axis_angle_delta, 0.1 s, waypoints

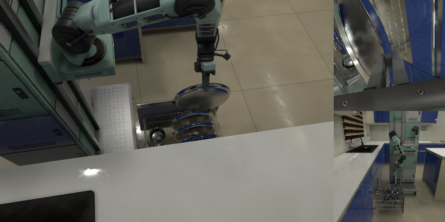R 665 -202 589, 0 -55 -83, 0 -83 55, 12. Camera 397 -746 1437, 9 47 -88, 99 -16 2

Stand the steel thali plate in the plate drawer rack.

position: 0.0 0.0 -2.8; rotation: 0.45 -0.88 -0.16 0.1; gripper: 0.0
